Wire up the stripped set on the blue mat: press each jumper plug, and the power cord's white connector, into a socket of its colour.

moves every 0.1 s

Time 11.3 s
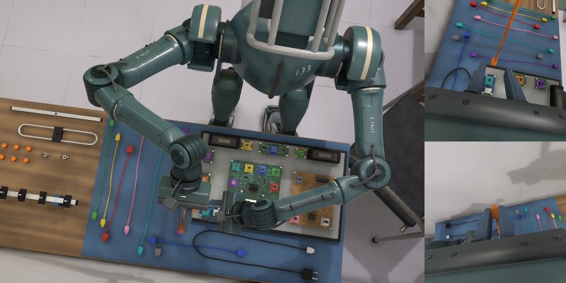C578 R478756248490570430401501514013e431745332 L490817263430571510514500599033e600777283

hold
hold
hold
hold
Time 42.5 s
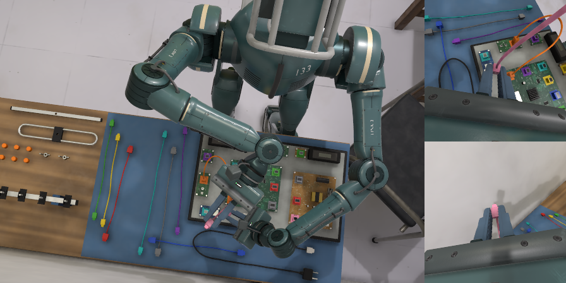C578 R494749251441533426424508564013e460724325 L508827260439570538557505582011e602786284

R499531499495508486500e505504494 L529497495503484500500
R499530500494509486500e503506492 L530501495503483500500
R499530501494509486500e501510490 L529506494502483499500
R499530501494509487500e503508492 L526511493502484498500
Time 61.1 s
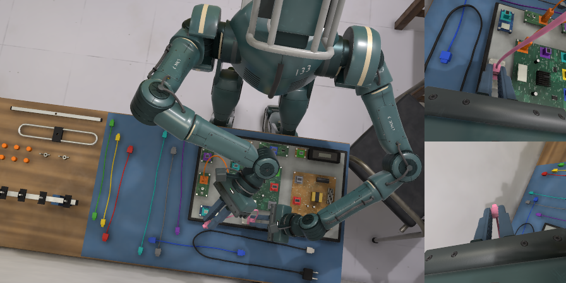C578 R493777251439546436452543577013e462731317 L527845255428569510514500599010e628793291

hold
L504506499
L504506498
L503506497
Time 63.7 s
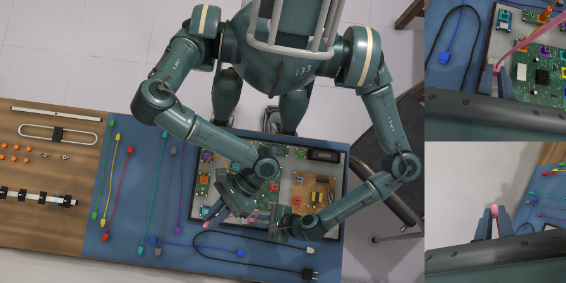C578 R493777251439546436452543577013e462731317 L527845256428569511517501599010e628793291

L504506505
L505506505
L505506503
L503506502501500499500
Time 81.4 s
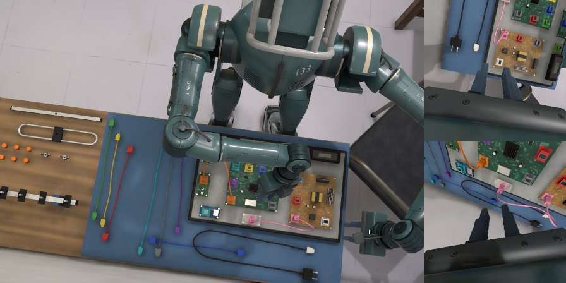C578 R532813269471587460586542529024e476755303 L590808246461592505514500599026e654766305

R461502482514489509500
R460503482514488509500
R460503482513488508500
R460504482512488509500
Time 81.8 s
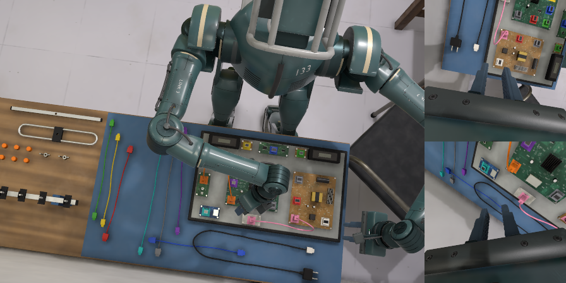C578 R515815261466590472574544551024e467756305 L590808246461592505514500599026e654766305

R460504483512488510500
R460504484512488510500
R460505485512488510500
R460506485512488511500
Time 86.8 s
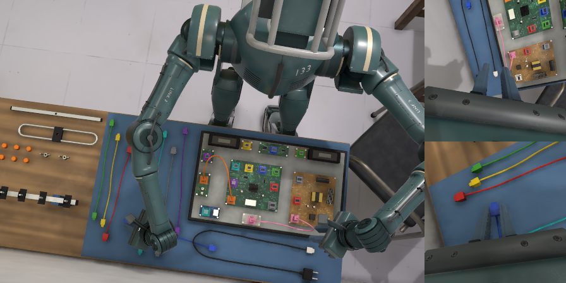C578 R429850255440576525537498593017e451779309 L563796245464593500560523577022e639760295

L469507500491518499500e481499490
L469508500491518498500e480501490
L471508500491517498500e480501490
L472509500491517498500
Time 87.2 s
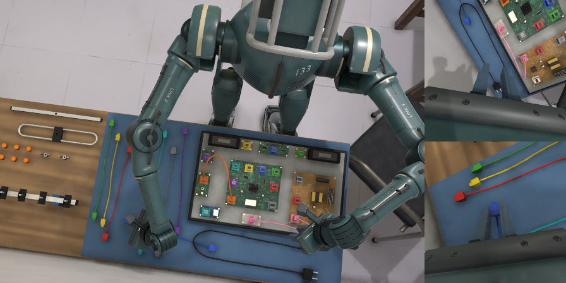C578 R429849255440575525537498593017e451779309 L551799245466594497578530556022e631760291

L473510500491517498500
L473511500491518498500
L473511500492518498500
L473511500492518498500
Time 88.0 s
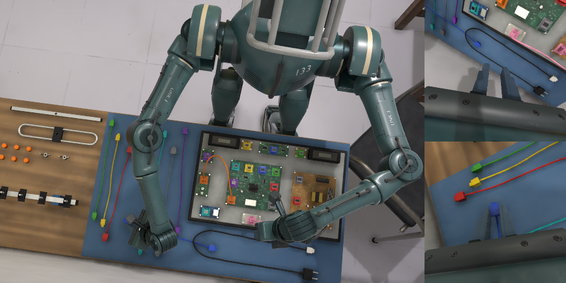C578 R429850255440576525537498593017e451779309 L528809245467594491594533501022e614764285

L475513500491517499500
L474513500491517499500
L474515500491517499500
L474515500491517499500
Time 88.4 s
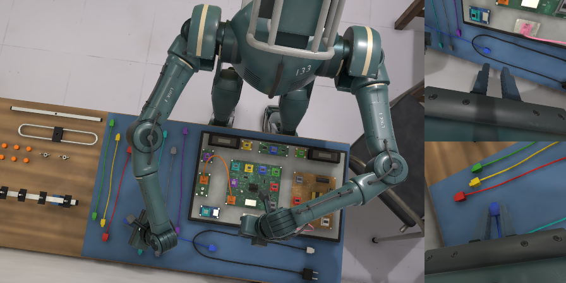C578 R429849255439575525537498593017e451779309 L519814245466593488592531477022e606766284

L474515500491517499500
L474516500490518498500
L473517499490518498500
L472518499490517498500e477506501
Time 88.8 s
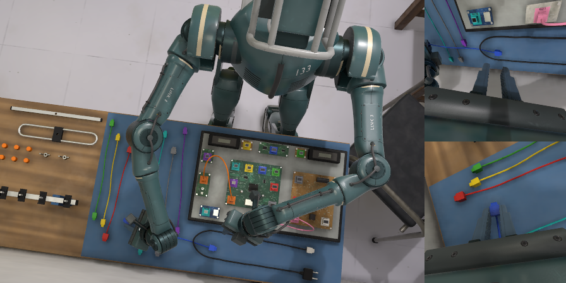C578 R429849255440576525537498593017e451779309 L506821245464592483582522448022e597770283

L472519499490517498500
L472521500490517497500
L471523500491517497500
L470524499491516496500
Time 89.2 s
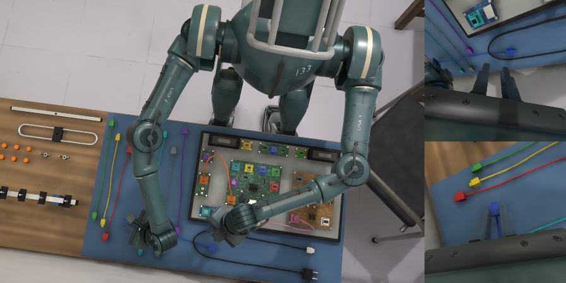C578 R429849255440576525537498593017e451779309 L496829245464591480569512429022e586774284

L473526499492515496500
L476527499493514497500
L484527498495511498500
L490524498497507498500
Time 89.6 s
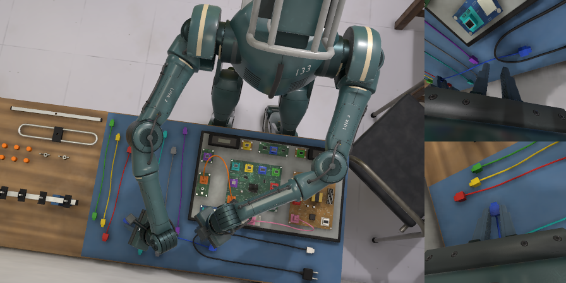C578 R429850255440576525537498593017e451779309 L486841244464591478553501415022e574781288

L496515498498504499500
hold
L500500500
hold
L499501501
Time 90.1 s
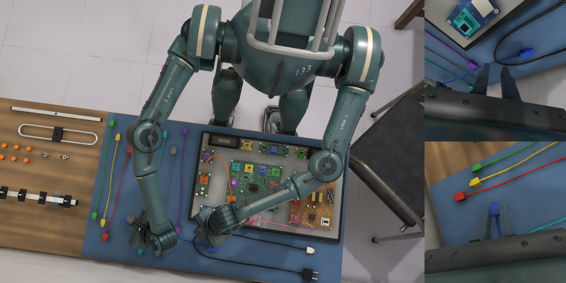C578 R429849255440576525537498593017e451779309 L485844244464591478551500414022e572783289

L499507501
L498514501500501501500
L497517501500502501500
L498516500e495506503
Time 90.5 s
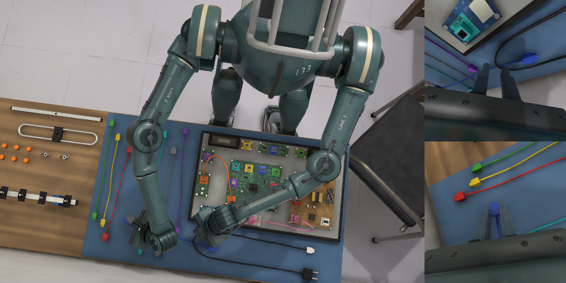C578 R429850255440576525537498593017e451779309 L484848244463590479550500413022e571786290

L498514500
L499512499
L499511500
L499508500
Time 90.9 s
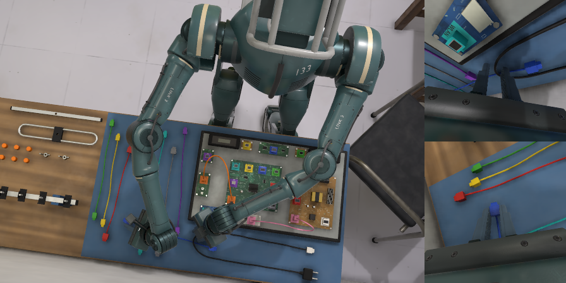C578 R429850255440576525537498593017e451779309 L483854244462590479550500413022e569788291

hold
L500501499
hold
hold
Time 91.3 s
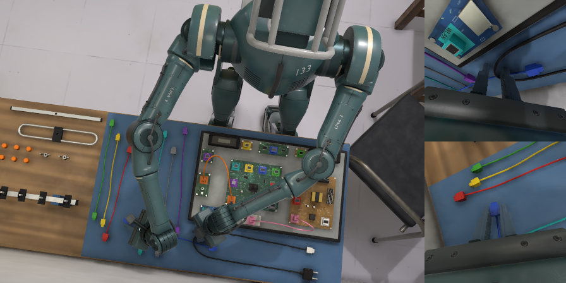C578 R429850255440576525537498593017e451779309 L483855244462590479550500413022e569789291

L500500500501500500478
hold
hold
hold
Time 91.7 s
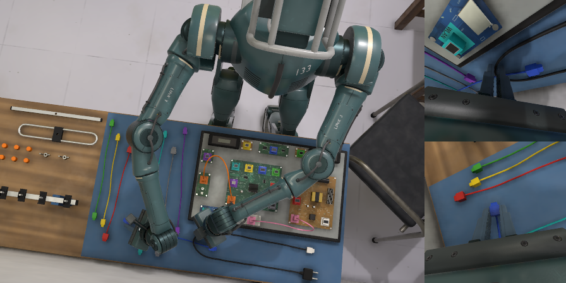C578 R429850255440576525537498593017e451779309 L483855244462590479550501413004e568789291

hold
hold
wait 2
L500491500
L500482500
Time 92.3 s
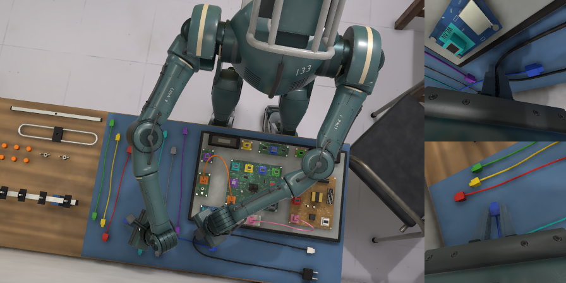C578 R429850255440576525537498593017e451779309 L483854244462590480550501413003e569789291

L500476500
R499499501 L499476501
R493495503 L499477500
R486491505 L500481500
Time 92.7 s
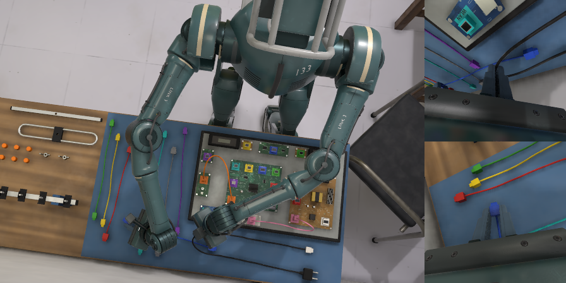C578 R428849255439575525536498593017e450778309 L483844244463590479550501413003e570784290

R480487507 L500488500
R478486509
R476484510
R475484510
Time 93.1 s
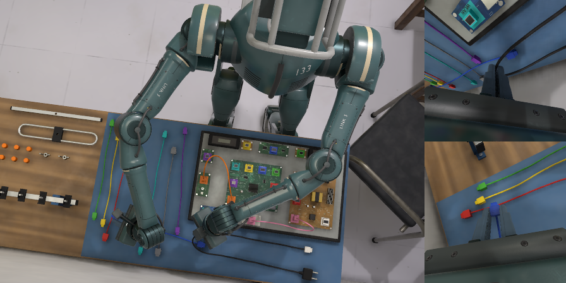C578 R419843259440576525536498593017e442774314 L483841244463590479550501413003e571782289

R476484509
R478486508 L500501500
R480487507 L500508500
R483489506 L500515500
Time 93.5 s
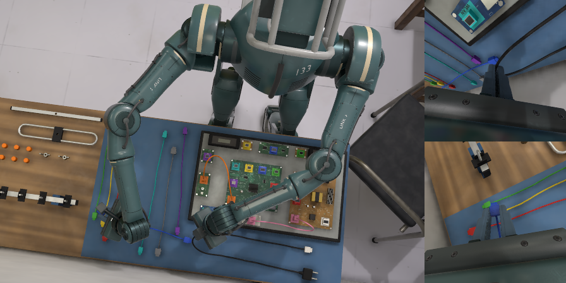C578 R410837262440576525537498593017e436770318 L483842244463590479550501413003e571783289

R490493504 L500519500
L500519500499500500500e498508502
L500518500e497506502
L500516500
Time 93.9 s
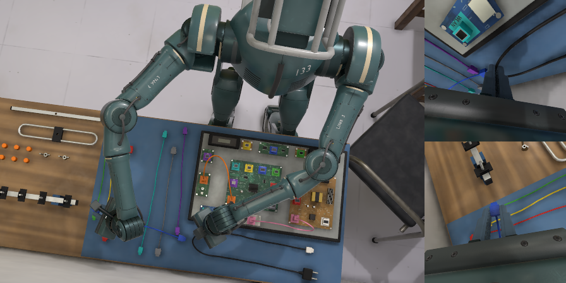C578 R407835263440576525537498593017e435769320 L483849244463590479550500413003e569786290

L500513500
L500511500
hold
L501502500
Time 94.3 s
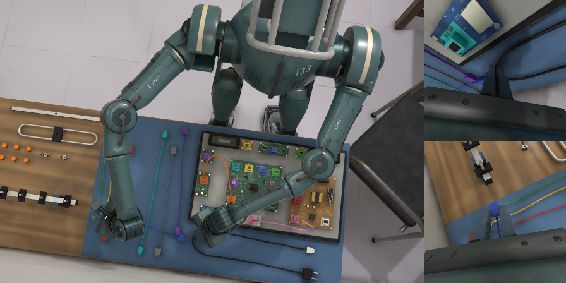C578 R407835263440576525537498593017e435769320 L483854244463590479550500413003e568789291

hold
hold
hold
hold
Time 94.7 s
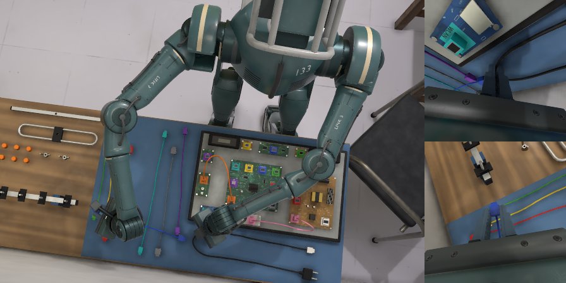C578 R407835263440576525537498593017e435769320 L483854244463590479550500413003e569789291

R507490497500499501500 L500500500500500500522
R514480493500498502500
R521470489500496502500 L500500500
R526467488500495502500 L500498500
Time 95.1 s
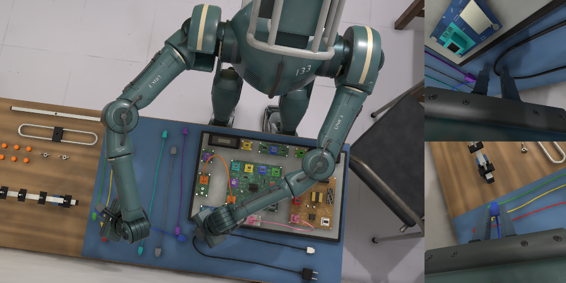C578 R412828261437574523534499594017e437766319 L483854244463590479550500413025e569789291

R530464487500495502500 L502488502
R533464486500495502500 L505476503501499500500
R534465486500495501500 L507467504503494502500
R534467486500495501500 L508464504506489503500
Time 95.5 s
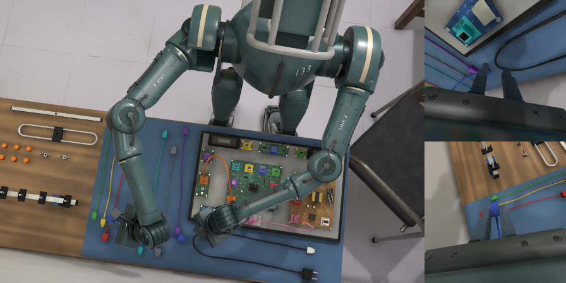C578 R425814255434573518526500596017e442759315 L485846245462590479553502415025e573784288

R534467486501495501500 L507466504509486505500e516482493
R535467486501494501500 L507469505512485506500e514484494
R536467487500494501500 L507471505513485505500
R535467488500494500500 L506473504513485505500
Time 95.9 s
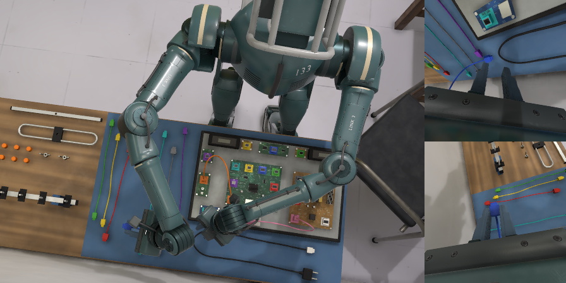C578 R440800249431572513518500598017e452753311 L488832247460590485568518429025e579778286

R534464490500494500500e527478495 L506475504513485504500
R531463493500493500500e523476499 L507476503513485503500
R522466502500489500500e506473509 L507476504513485503500
R511473512500486499500e488470520 L507477504513485503500
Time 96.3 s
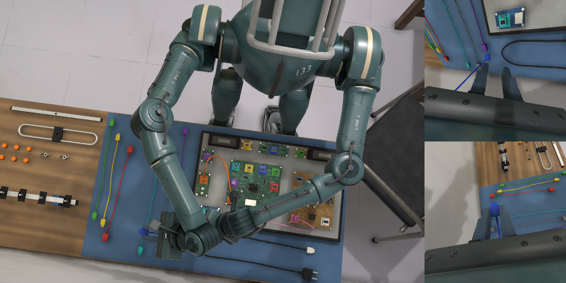C578 R452785247430572505507499600017e459743312 L491822249458590493580534451025e582774285

R500482520501483498500e473473528 L508478504513485502500
R496489523501481498500e466480531 L508479504513485501500
R493495525501480498500 L509480504512485501500
R492497525501481497500 L510481503512485502500
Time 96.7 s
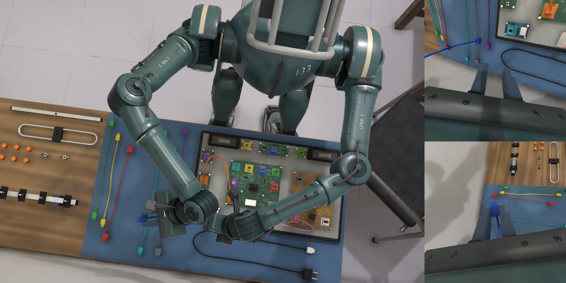C578 R452780256433573487480499598017e446734324 L494813250456590500587542476025e585770284

R492498526502481497500 L512482504513485502500
R492499526502480498500 L514483505514485502500
R491499526502480498500 L516485505513486501500
R491500527502481498500 L517489505513486501500
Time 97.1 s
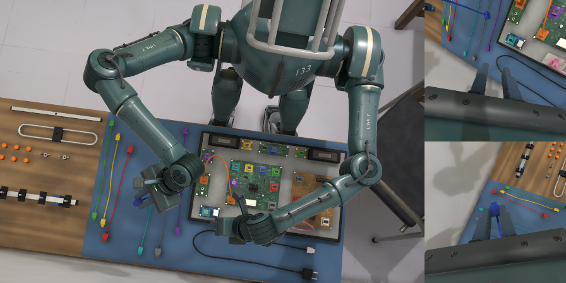C578 R449779265441576473456498590017e431735339 L499807252453588506588547501025e591769284

R491501527502481498500 L518492505514486502500e522498499
R491502527502480498500 L520495504514486502500
R491502527502480498500 L522498504514486502500
R491502528503480498500 L521501505515486502500
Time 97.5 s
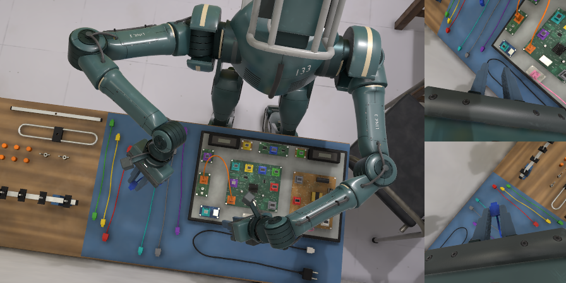C578 R445780278455578457430498571017e419742356 L508804254449585514584545531025e601769283

R491503528503481498500 L521503505515487502500
R491504529503481498500 L521505505515487502500
R491505529503480498500 L522507505515487501500
R491505529503480498500 L521507505516488501500
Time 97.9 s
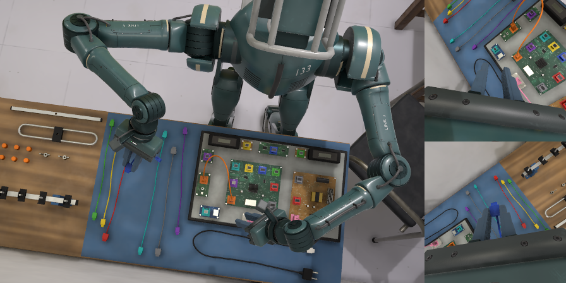C578 R442781290471581449412498548017e411756373 L517805256443579522574538556025e611773284

R491505528503481498500 L522507506516489500500
R493505527503483498500 L523507506516488500500
R494505524502485498500 L525505506516488499500
R495505521502487499500 L527503506516489498500
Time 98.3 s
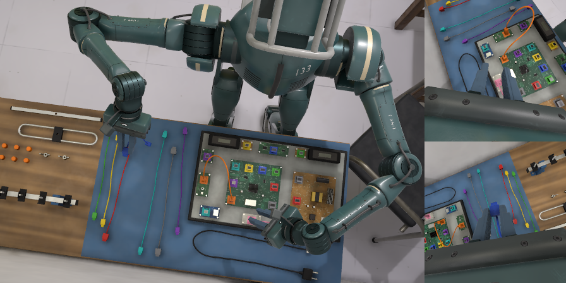C578 R439783301486583446403500525017e409772386 L527808258439573529563522575025e621778286

R496504516502490499500 L528501506515489497500e524500508
R498502511502493500500 L528499507514489496500
R499501506501496500500 L526496506511491496500
L522494505507493497500
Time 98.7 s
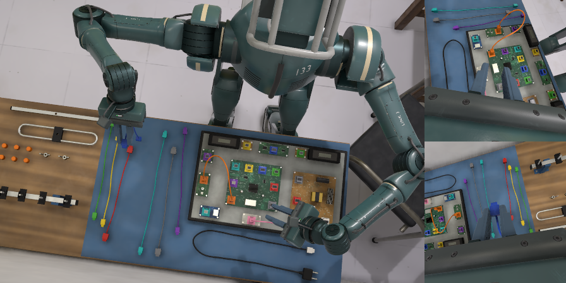C578 R438784306492584446401500514017e410778390 L537808260438570534552505585025e631778290

L512494502504496498500
hold
L500500500
hold
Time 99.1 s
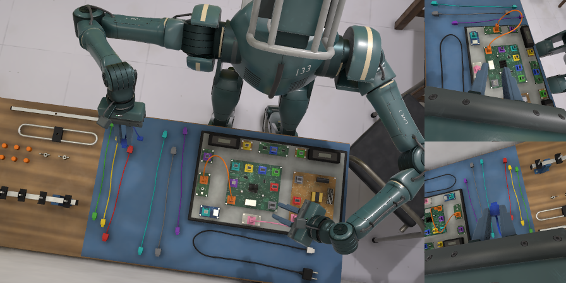C578 R438784306493584446401500514017e410778390 L541806261438570534548500588025e633777291

hold
hold
hold
hold
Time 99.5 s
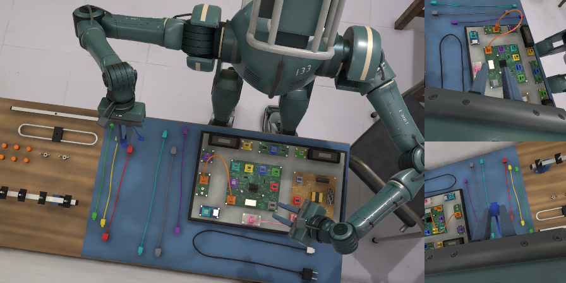C578 R438784306493584446401500514017e410778390 L541806261438570534548500588025e633777291

hold
hold
hold
hold
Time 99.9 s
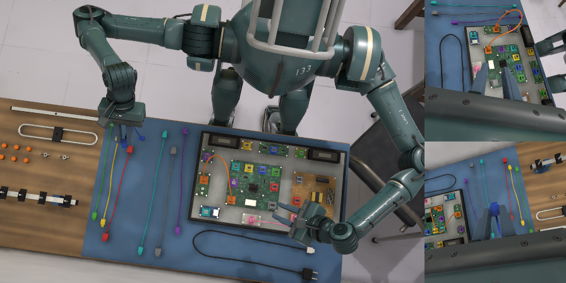C578 R438784306493584446401500514017e410778390 L541806261438570534548500588025e633777291

hold
hold
R500508496
R500517491499500500500
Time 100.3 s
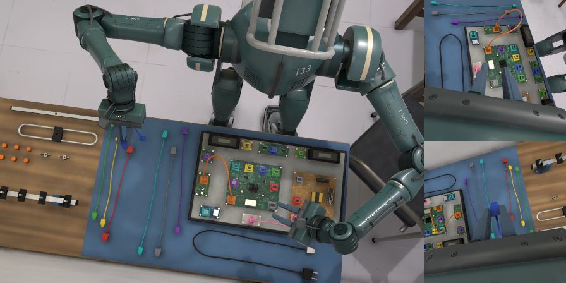C578 R438786305493584446401500514017e410778390 L541806261438570534548500588025e633777291

R499524483498500500500
R498526476497500501500
R497527469497500501500
R497527465497500501500
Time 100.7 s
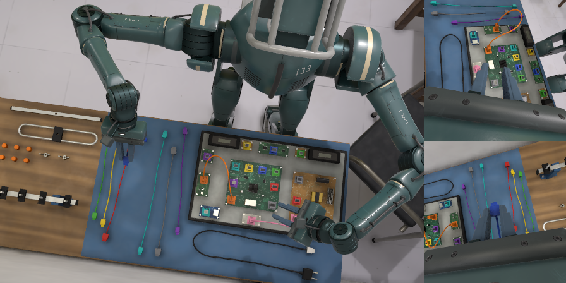C578 R437797295492582443401500514017e410777389 L541806261438570534548500588025e633777291

R496527463496500501500
R495527463496500501500
R495528463496500500500
R495528464496500500500
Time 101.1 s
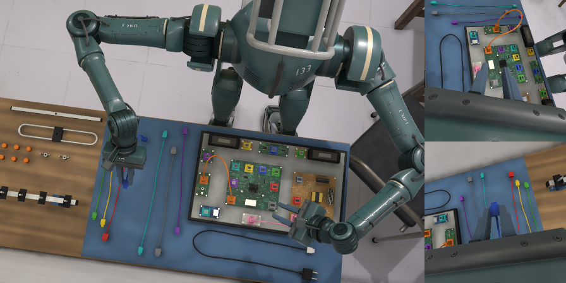C578 R435809279492579440401500514017e409771382 L541806261438570534548500588025e633777291

R495529465496500501500
R496530466496500501500
R496531467497500501500
R496531468497500500500
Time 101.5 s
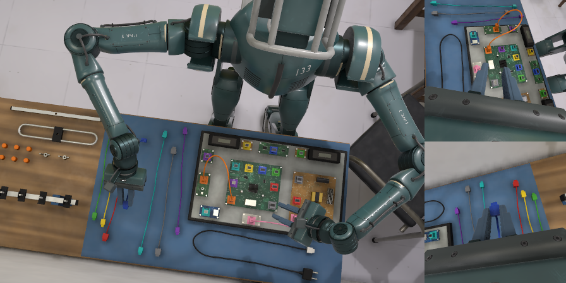C578 R434820267491577437401500514017e409766370 L541806261438570534548500588025e633777291

R496533469496500500500e504506470
R496535471496500500500
R496537473497500501500
R497536475497500501500
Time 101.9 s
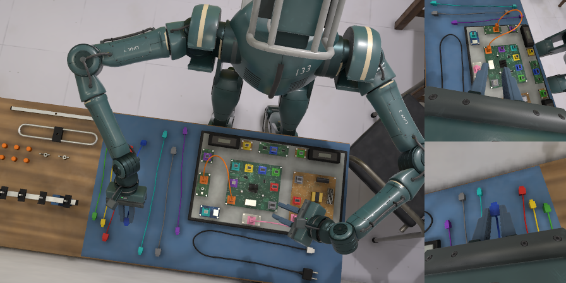C578 R432836254491574433401500513017e411769358 L541806261438570534548500588025e633777291

R498536479497500500500
R498534483497500500500
R498530488
R499525491
